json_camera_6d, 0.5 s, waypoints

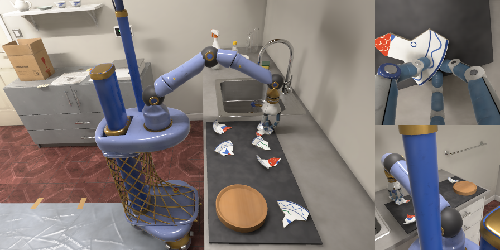R 427 5 1220, 7 82 57, 81 -38 45, 14, tips 0 -21 147, 10 6 147, -11 6 147. Base. Camera 767, -7 -82 -57
{"arm": {"position": [0.427, 0.005, 1.220], "rotation": [-0.581, -0.428, 0.692, 0.811, -0.380, 0.445], "gripper": 0.014, "thumb": [0.000, -0.021, 0.147], "index": [0.010, 0.006, 0.147], "middle": [-0.011, 0.006, 0.147]}, "base": [0.000, 0.000, 0.000]}

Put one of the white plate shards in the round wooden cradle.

{"arm": {"position": [0.427, 0.005, 1.220], "rotation": [-0.581, -0.428, 0.692, 0.811, -0.380, 0.445], "gripper": 0.000, "thumb": [0.000, -0.016, 0.145], "index": [0.002, 0.001, 0.144], "middle": [-0.003, 0.001, 0.144]}, "base": [0.000, 0.000, 0.000]}
